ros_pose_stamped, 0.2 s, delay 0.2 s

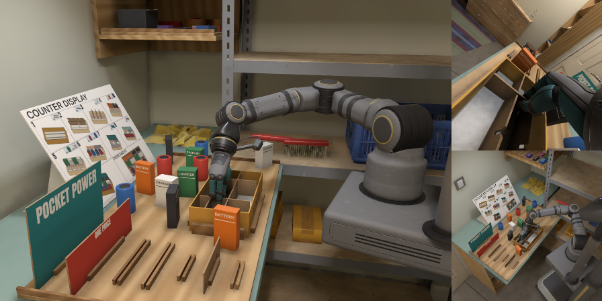R 409 229 62, -4 10 -99, -16 98 11, 0, tips 13 32 105, 14 43 106, 6 37 56. Base. Camera 5 933 461, 46 -83 -32, -87 -48 1
pose: {position: {x: 0.4089, y: 0.2293, z: 0.0621}, orientation: {x: 0.083, y: -0.995, z: -0.052, w: 0.014}}
gripper: {position: 0.0000}
thumb: {thumb_x: 0.0130, thumb_y: 0.0318, thumb_z: 0.1046}
index: {index_x: 0.0140, index_y: 0.0434, index_z: 0.1056}
middle: {middle_x: 0.0057, middle_y: 0.0368, middle_z: 0.0558}
base: {forward: 0.0000, left: 0.0000, turn_left: 0.000}

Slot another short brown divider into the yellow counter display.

pose: {position: {x: 0.4095, y: 0.2290, z: 0.0706}, orientation: {x: 0.083, y: -0.995, z: -0.052, w: 0.014}}
thumb: {thumb_x: 0.0128, thumb_y: 0.0295, thumb_z: 0.1046}
index: {index_x: 0.0139, index_y: 0.0462, index_z: 0.1058}
middle: {middle_x: 0.0057, middle_y: 0.0368, middle_z: 0.0557}
base: {forward: 0.0001, left: -0.0002, turn_left: 0.000}
